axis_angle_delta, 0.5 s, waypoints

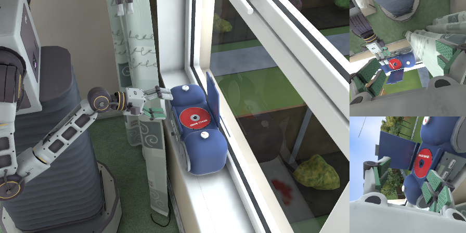R 521 -191 232, 95 1 -31, -31 0 -95, 80. L 430 -3 529, 0 0 -100, 0 100 0, 112. Camera 339 -1112 1101, 16 69 -70, 97 -24 -1

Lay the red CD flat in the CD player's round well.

done
